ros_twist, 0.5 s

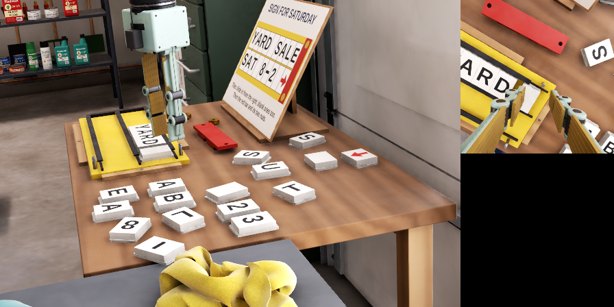R 779 58 78, 0 0 -100, 39 -92 0, 52. Camera 587 -1341 456, 21 93 -30, 96 -25 -9

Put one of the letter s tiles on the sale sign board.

twist: {linear: {x: 0.105, y: -0.055, z: 0.000}, angular: {x: 0.01, y: -0.01, z: 1.46}}
gripper: {position: 0.052}
